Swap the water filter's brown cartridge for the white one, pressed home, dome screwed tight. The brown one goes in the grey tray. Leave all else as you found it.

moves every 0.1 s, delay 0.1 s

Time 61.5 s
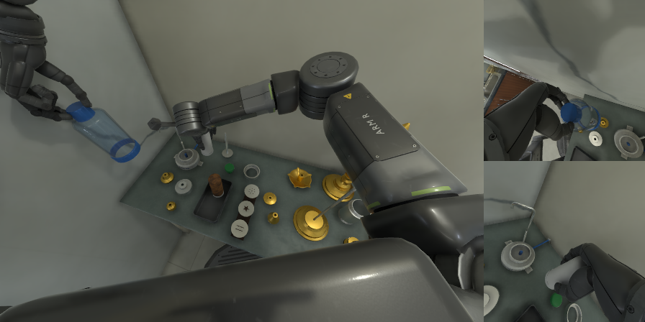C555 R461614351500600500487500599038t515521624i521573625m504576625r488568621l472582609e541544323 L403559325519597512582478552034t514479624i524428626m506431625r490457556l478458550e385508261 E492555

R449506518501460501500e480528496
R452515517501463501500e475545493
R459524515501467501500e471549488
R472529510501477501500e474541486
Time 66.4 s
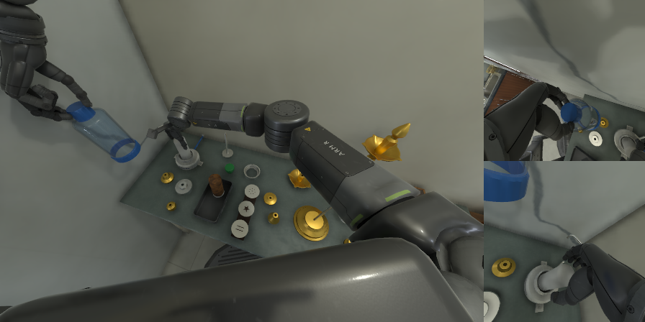C555 R434623360500600501426499567076t515502624i521592626m504594626r487590622l473593608e526563318 L403559325519597512582478552034t515479624i524428626m506431625r490457556l478458550e386508261 E492555

R522451493500505500500 L512498511500501500500
R538460488500509500500 L524499523500502500500
R553472485499512500500e551483511 L537500536500503500500
R562486483499514500500 L544501545500504500500
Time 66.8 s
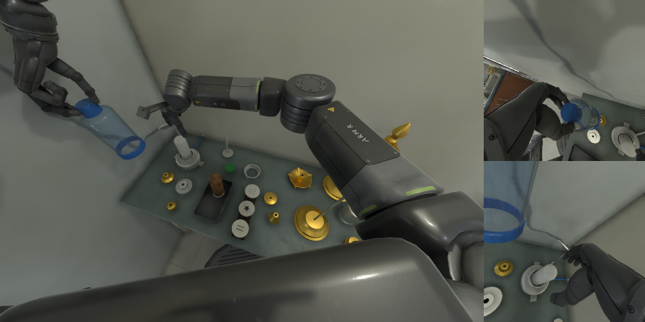C555 R442604358500600501430499572076t515501624i521592626m504593626r487593621l472593608e538551323 L408559330519597512583477551034t515479624i524428626m506431625r490457556l478458550e390507267 E492555

R565497482499516500500 L545504548501504500500
R565504481499516500500 L543509546501504500500
R564507479499516499500 L538519541501504500500
R561508480499515499500 L532528534501503500500e540519531
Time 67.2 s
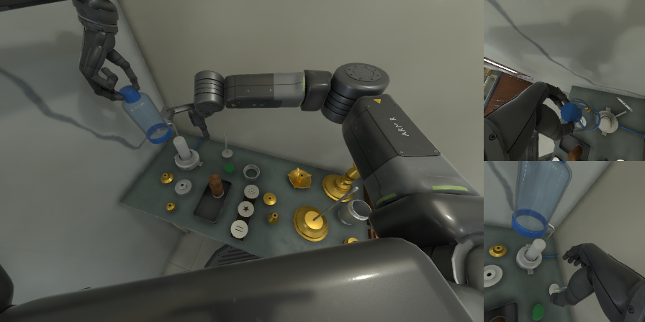C555 R467601351499600501447499585076t515501624i521592626m504592626r487593621l472593608e560548324 L424562350520598510586478547034t515479624i524428626m506431625r490457556l478458550e407509284 E492555

R552507483499513499500 L520532521501502500500
R541506487499510499500 L509529509t501485497m500502500
R522503492 L501517502
R507502496500502499500 L499506499
